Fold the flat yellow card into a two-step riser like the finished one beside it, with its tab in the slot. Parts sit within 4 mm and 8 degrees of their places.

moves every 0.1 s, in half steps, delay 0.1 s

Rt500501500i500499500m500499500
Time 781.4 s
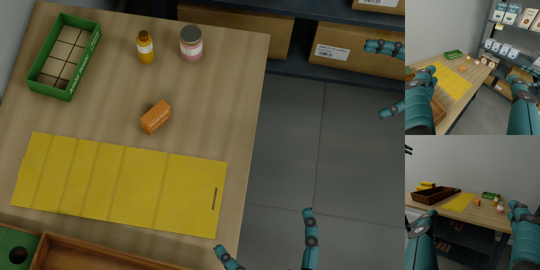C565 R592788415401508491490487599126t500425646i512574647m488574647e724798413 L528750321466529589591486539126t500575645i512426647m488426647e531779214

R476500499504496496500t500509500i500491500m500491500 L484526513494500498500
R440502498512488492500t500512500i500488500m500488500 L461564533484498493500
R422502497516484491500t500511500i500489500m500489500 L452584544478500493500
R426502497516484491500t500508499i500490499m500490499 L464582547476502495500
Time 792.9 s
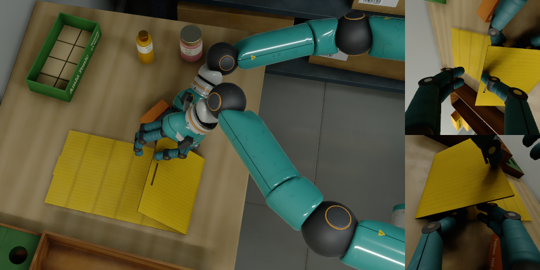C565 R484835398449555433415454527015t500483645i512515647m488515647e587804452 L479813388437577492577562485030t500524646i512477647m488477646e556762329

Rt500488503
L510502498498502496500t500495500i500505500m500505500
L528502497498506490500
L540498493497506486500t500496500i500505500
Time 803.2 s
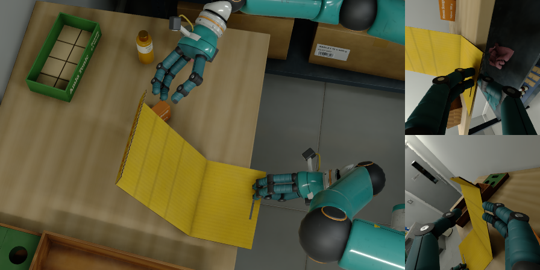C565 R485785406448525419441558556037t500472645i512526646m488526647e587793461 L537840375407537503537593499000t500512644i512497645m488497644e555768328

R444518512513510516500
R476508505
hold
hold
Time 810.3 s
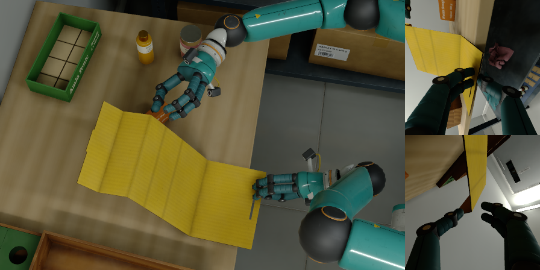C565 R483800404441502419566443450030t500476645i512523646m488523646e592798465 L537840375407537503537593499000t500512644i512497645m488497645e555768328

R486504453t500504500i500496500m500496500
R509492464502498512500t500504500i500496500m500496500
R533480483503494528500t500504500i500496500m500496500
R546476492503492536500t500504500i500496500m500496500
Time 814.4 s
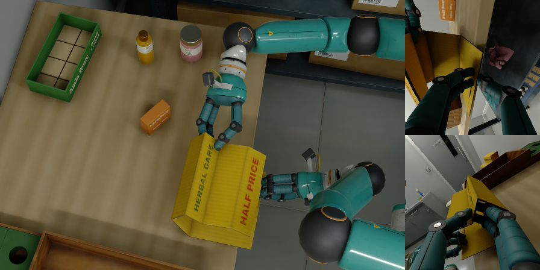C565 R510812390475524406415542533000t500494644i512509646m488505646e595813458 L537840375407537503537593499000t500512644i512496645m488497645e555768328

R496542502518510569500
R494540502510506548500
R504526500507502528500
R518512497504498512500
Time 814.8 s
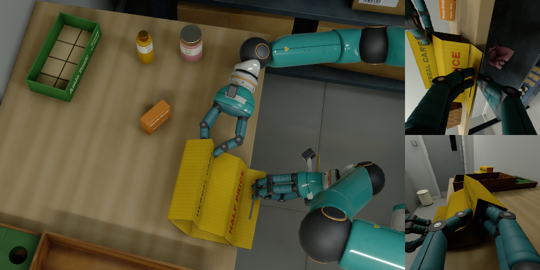C565 R510820390460520411408497540000t500494644i512509646m488505646e604823458 L537840375407537503537593499000t500512644i512497645m488497645e555768328

R528504495502494508500
R534504493502490508500
R534508491502488508500
R532514493502488506500t500527483i500471483m500477487
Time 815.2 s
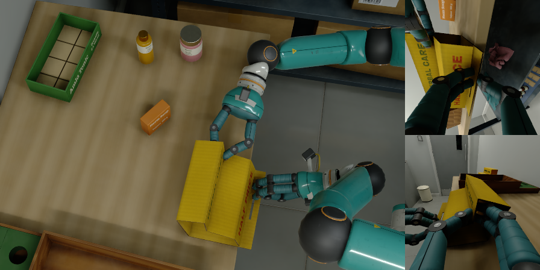C565 R516821389463520409407489536000t500494644i512509647m488505646e608826459 L537840375407537503537593499000t500512644i512497645m488497645e555768328

R522512495502492504500
hold
hold
hold
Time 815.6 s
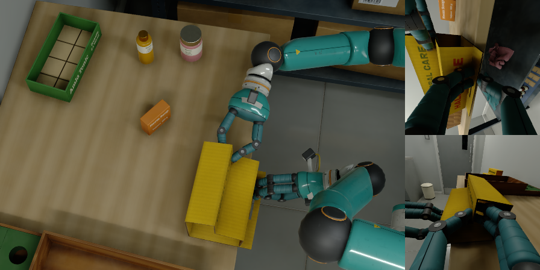C565 R519822388466520408406486532000t500494644i512509646m488505646e610827460 L537840375407537503537593499000t500512644i512497645m488497645e555768328

R498514500502498506500 L494506500e500492500
R496522500502498512500 L488506502e502484504
R496522500502498510500 L484506503e502484504
R496518500502498508500i500470482 L482506503e502486502
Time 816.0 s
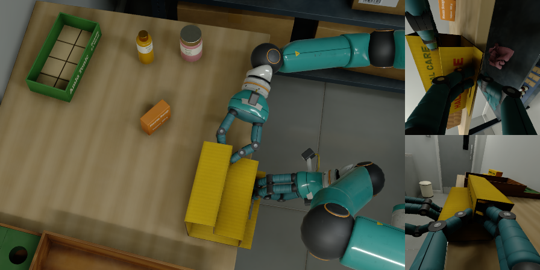C565 R519824388465518408407480531000t500494644i512509646m488505646e610828459 L536840375407537503537593499000t500512644i512497645m488497645e556766329

R498514498 L486506501500498496500e500492500
hold
hold
R500506498500500500500
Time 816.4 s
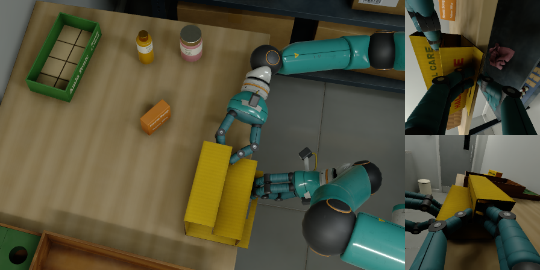C565 R518825388465518408408477531000t500494644i512509646m488505646e610829458 L535840375407537503537593499000t500512644i512497645m488497645e556765330

hold
hold
R500502498500498494500 L490506502e502492502
R500498498498498490500 L488506502e502486502
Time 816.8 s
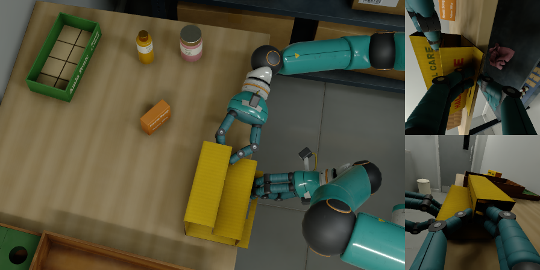C565 R518825388464518408408477532000t500494644i512509646m488505646e611829458 L535840375407537503537593499000t500512644i512497645m488497645e556765330

R500498498498498492500 L488506502e500490498
Le498496496
hold
hold
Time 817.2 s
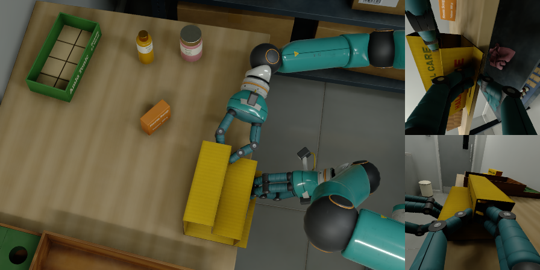C565 R518824388465519408407481531000t500494644i512509646m488505646e610828458 L534840375407537503537593499000t500512644i512497645m488497645e557763331

Rt500526484i500470481 L494506500t500475484i500514494m500513495
Lt500491495i500505498m500504498
L496506500t500501500i500499500m500499500
Lt500502500i500498500m500498500
L498506500t500503500i500497500m500497500
L500504498
L504504498t500501500m500499500e502494504
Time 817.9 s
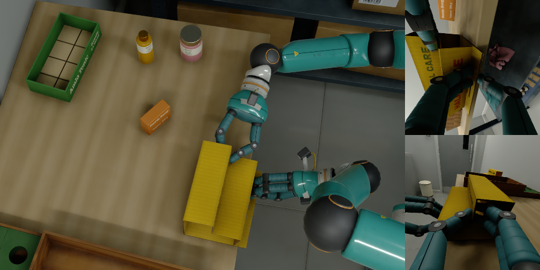C565 R518824388465519408407481531000t500494644i512509646m488505646e610828459 L535840375407538503538593499003t500514644i512495645m488494645e557763331

L508502498t500498500e506490512
L512502496t500496500e506488512
L514502497500500498500e506490512
L516502497m500502500e504496508
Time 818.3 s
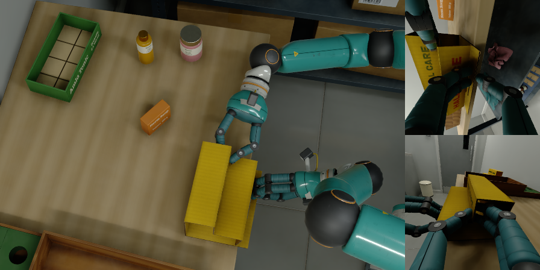C565 R518824388466519408407481531000t500493644i512509646m488505646e610828459 L536841375408538503538592499005t500514644i512492645m488492645e558762333

L518500497e504500508
L520500497i500503499m500503499e506496512
R500504500 L520500497m500504499e506496512
L512500496m500502499e506496510
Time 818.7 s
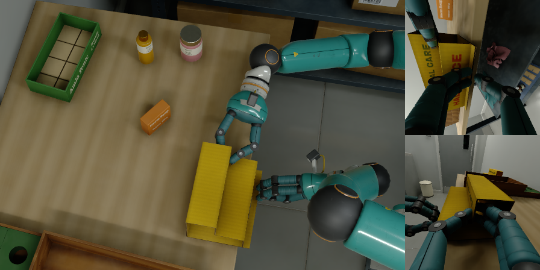C565 R518824388466519408407481531000t500493644i512508646m488505646e610828459 L540841374408539503539592499003t500512644i512491646m488492646e559761336

Lt500501500i500498500m500497500
Lt500502501i500494501m500493501
Ri500469481 Lt500503501i500493501m500493501
Li500494501m500494501
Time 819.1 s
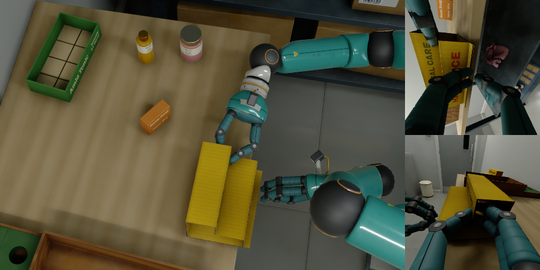C565 R518824388466519408407481531000t500493644i512508646m488505646e610828458 L542841373408539503539592499004t500512644i512492645m488492645e560760337

Lt500502501
Li500498501
L502502500
hold
